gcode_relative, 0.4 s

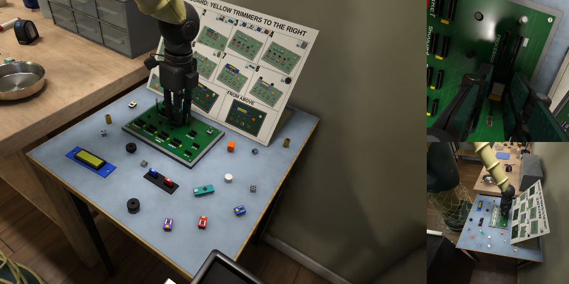R 792 -105 43, -1 0 -100, 95 31 -1, 24. Base. Camera 474 -585 494, 50 52 -70, 77 -63 9

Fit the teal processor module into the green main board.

G91 G1 X-0.8 Y-0.8 Z18.5
